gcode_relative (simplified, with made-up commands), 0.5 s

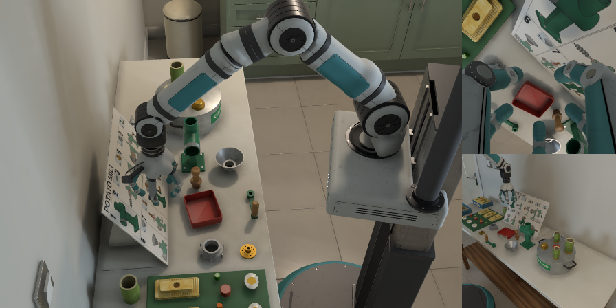R 620 152 234, 1 0 -100, 12 -99 0, 71, tips 0 -43 147, 41 -13 147, 26 35 147, -25 35 147, -41 -13 147. Base. Camera 251 1108 1380, 12 -70 -71, -98 -18 1

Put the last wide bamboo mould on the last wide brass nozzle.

G91 G1 X-11.5 Y21.1 Z-2.1 A0.0 B0.1 C1.5 S71.4
